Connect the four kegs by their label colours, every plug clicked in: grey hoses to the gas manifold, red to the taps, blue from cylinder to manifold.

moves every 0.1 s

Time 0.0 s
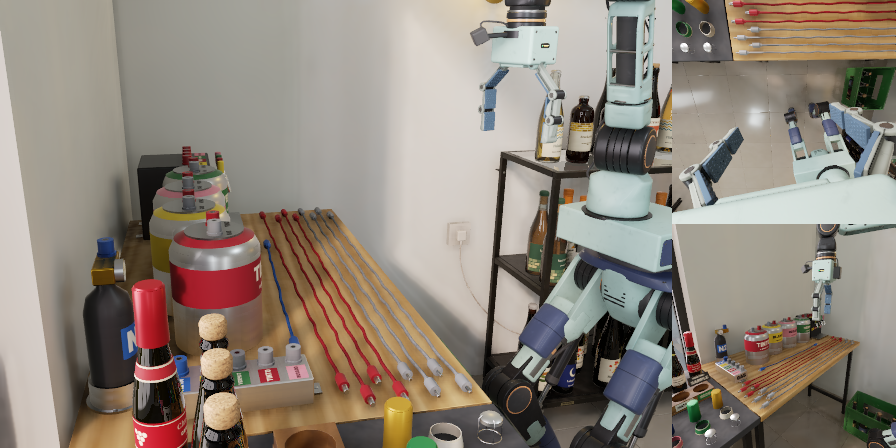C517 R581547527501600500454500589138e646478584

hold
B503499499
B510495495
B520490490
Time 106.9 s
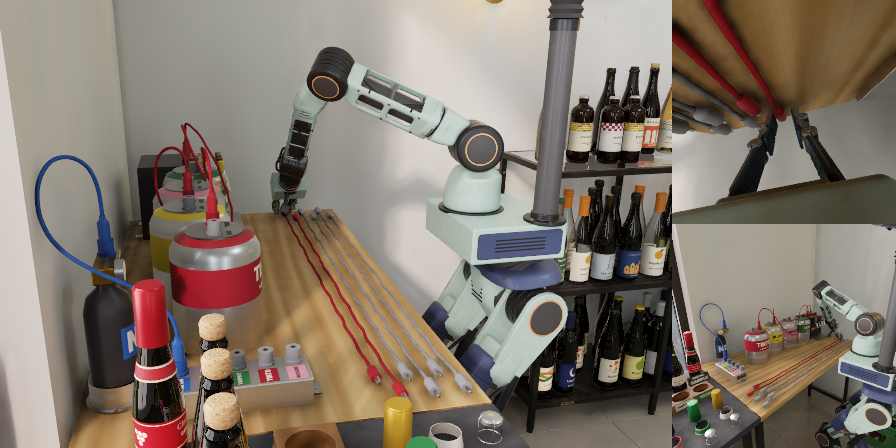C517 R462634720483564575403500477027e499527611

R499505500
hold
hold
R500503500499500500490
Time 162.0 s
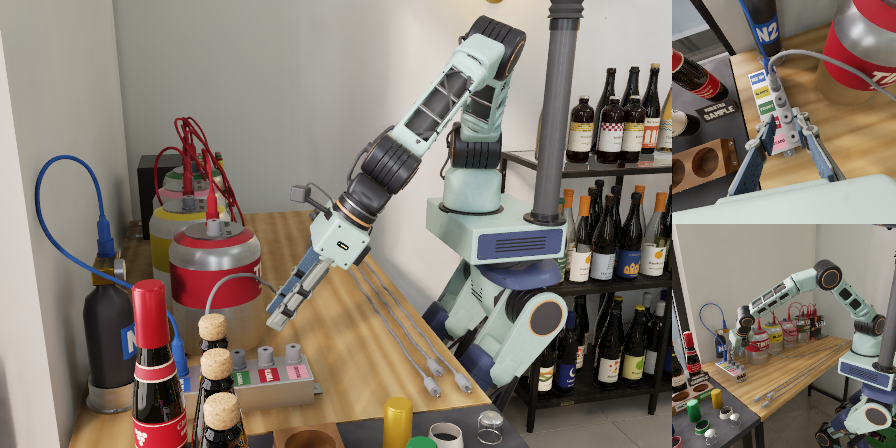C517 R485605477443582499487492599031e570511539

R553481523511491490500
R547484529511491489500
R531490540511491489500
R517496550511491489500
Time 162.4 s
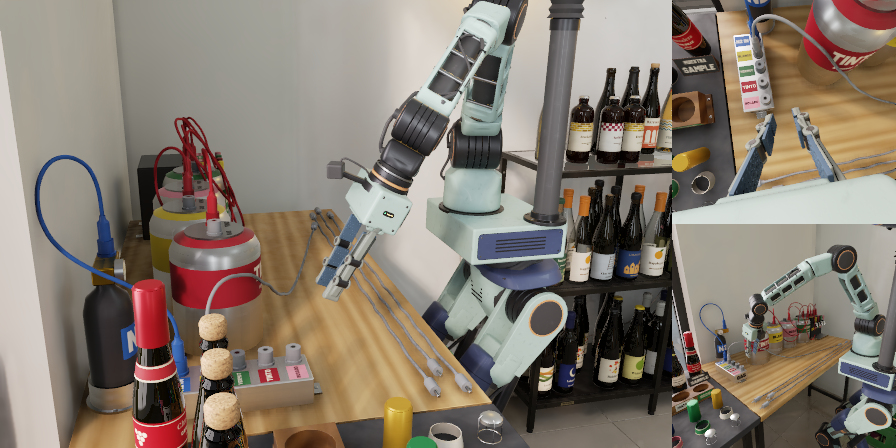C517 R501600489454589505473481594030e574497552

R503501559511491489500
R496505565511491488500
R493506567511491488500
R492506568511491489500
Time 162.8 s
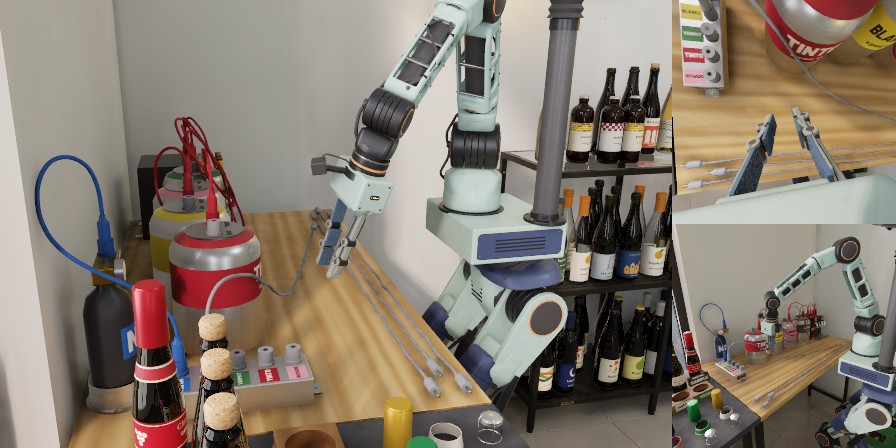C517 R500601520469594514453472584030e568488566

R493506566511491490500
R493506566511491490500
R493506566511491490500
R493506566511491490500
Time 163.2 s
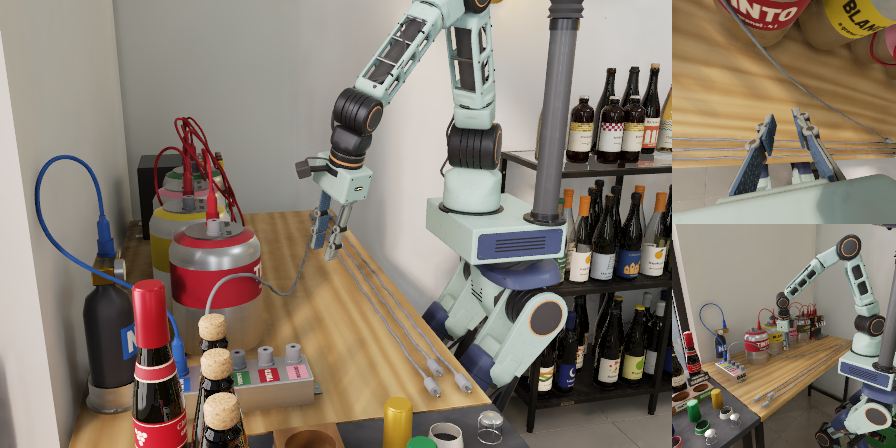C517 R497604549481595526437468571030e563484576

R494506565511490490500
R494506565511490489500
R494506565511491490500
R494507566511491490500e490502503
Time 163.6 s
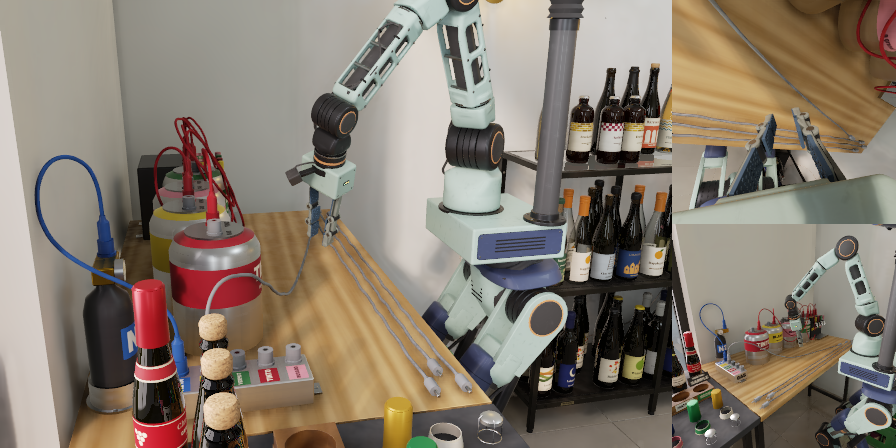C517 R495607579491592538423470556030e558483582

R494506565511491490500
R494506564511490490500
R494507566511490490500
R494507566511490491500
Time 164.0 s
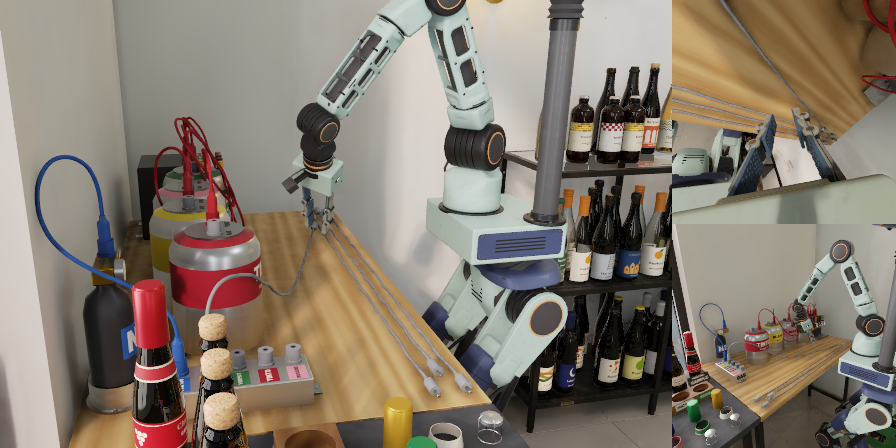C517 R492609604498587550412475541030e552485583

R494507565511490491500
R494507565511491490500
R494507566511491490500
R494507565511490491500
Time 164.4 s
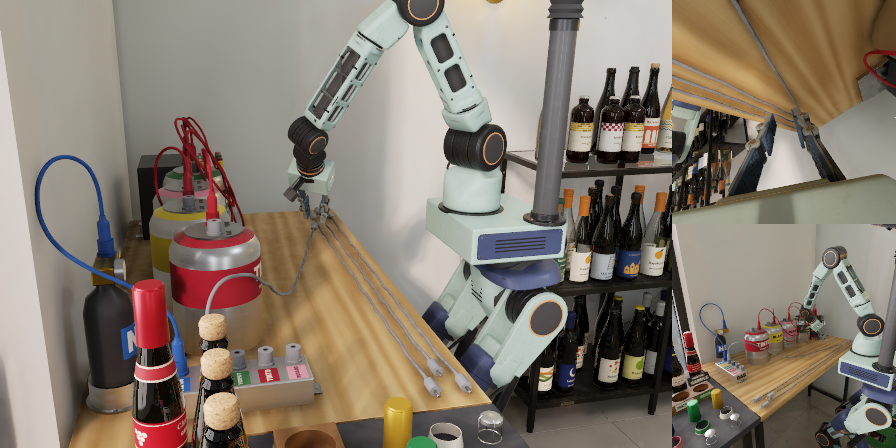C517 R490613637503577564404485523030e542489584

R495507566511489491500
R495508565510490490500e470520496
R495511556509492492500
R495515548508493494500
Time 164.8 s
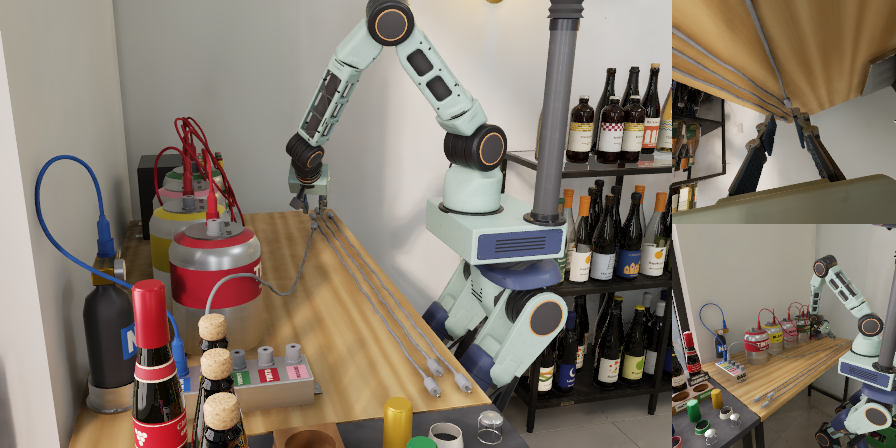C517 R488617663504566575400497508030e528498583

R497521533505495496500
R498524519503497498500
R498520509502498500500
R498513503
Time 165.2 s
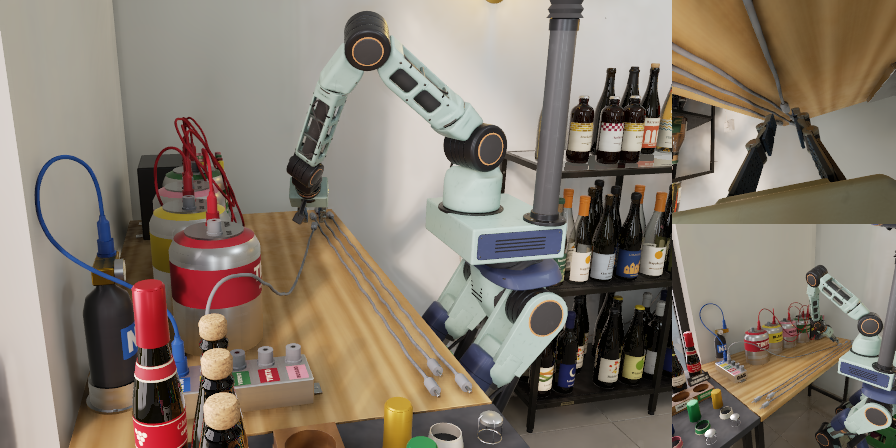C517 R487626672504563578400500504030e518509580

R499506500
hold
hold
hold
R500501510500500500497
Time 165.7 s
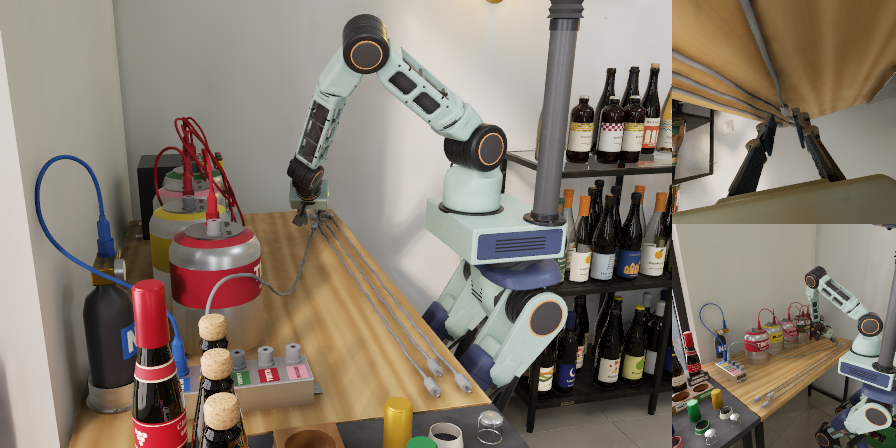C517 R487627671503563578400500504030e517510580

R499503520500499500500
R498505527
R499506528500499500500
R499509522
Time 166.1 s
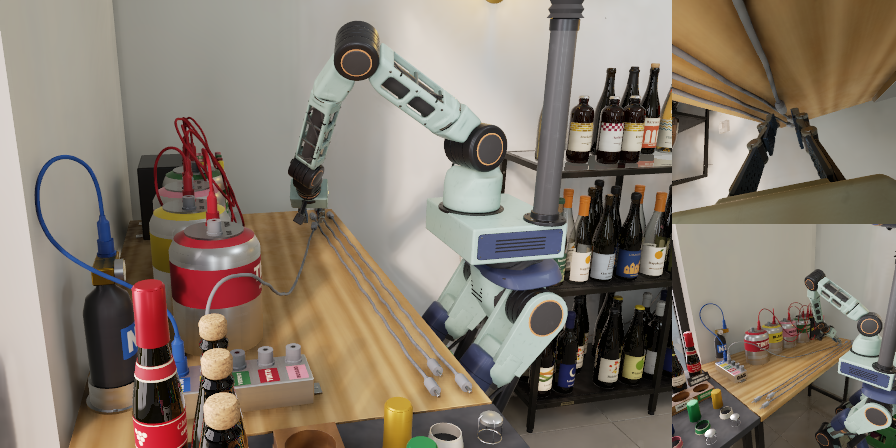C517 R487629682502563577400500503027e512514583

R499510513
R494507505
R489503501
R490501499
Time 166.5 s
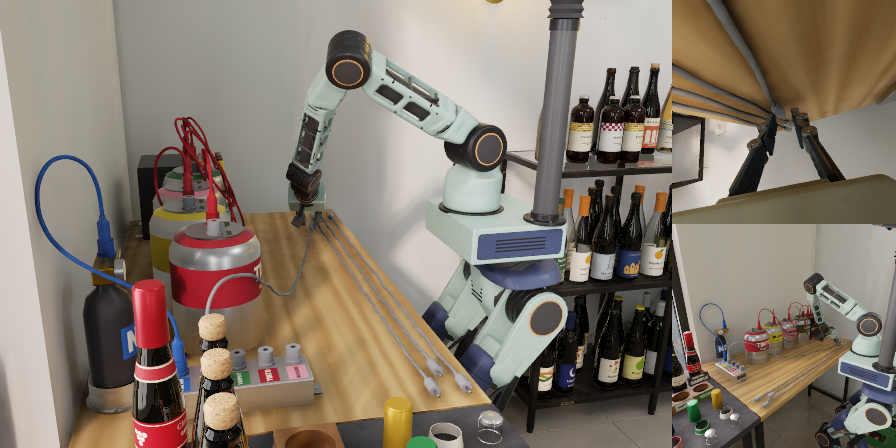C517 R484632686502563577400500503027e508518585

R494502500
R496507500
R499510500
R500507500
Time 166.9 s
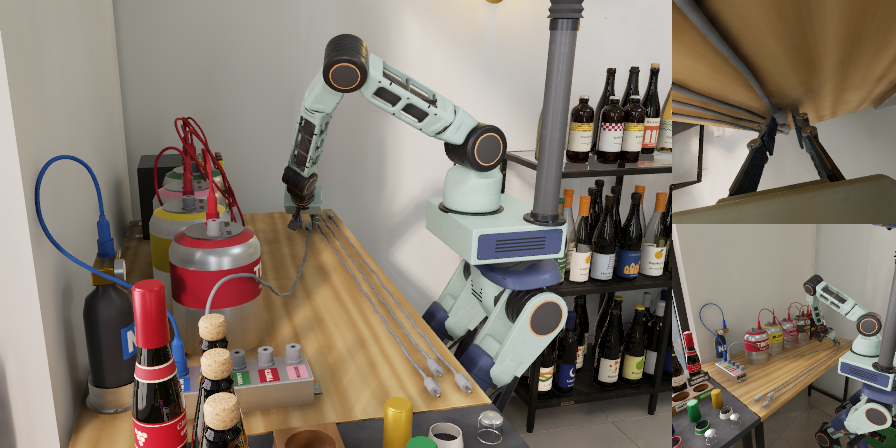C517 R482635686502563578400500503027e507521585

hold
R500502500499499500490
R500502500499499500490
R500502500499500500490
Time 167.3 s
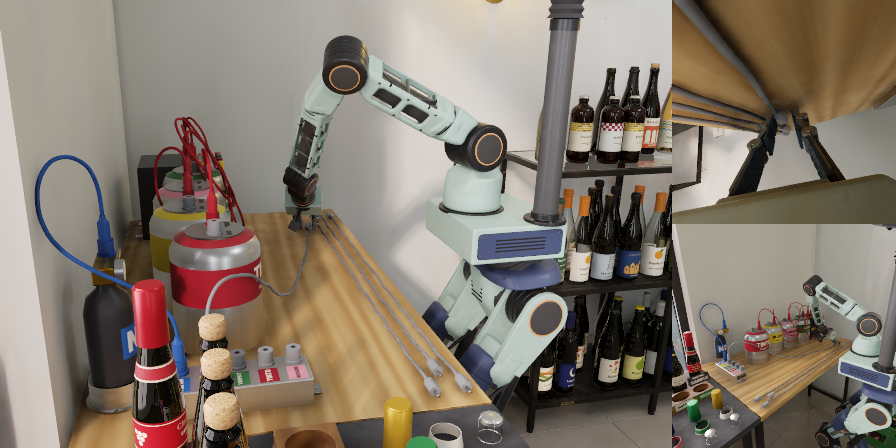C517 R482635686502563578400500502027e507521585

hold
hold
hold
R499502499500500500478
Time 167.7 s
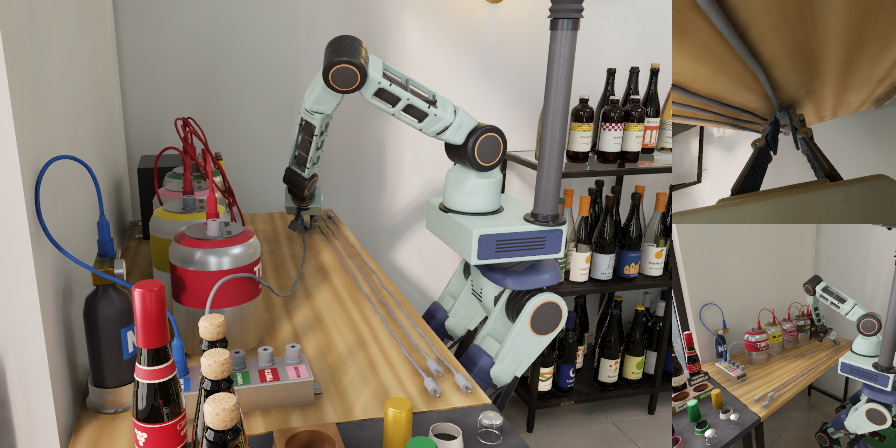C517 R482635686502563577400500503018e507521585

hold
hold
hold
hold
